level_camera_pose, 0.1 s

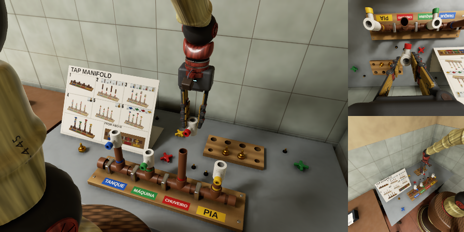R 66 407 569, 1 100 1, -95 0 31, 31. Base. Camera 638, 1 57 82, 100 -2 0
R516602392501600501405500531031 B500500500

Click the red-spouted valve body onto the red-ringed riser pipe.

R511596381500600499402500518000
